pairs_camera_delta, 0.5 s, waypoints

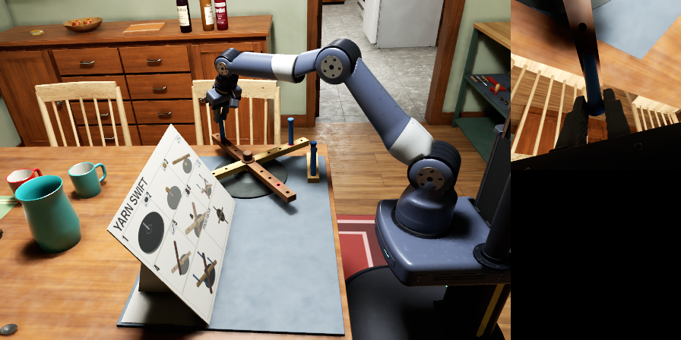R -119 -179 1338, -19 62 76, -77 38 -51, 20. Base. Camera 721, -6 -84 -54

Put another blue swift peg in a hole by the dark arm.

position x=+0 y=+0 z=+0 rotation rx=-0.2 ry=+0.2 rz=-0.3 grip=+14 | base forward=+0 left=+0 turn_left=+0.0
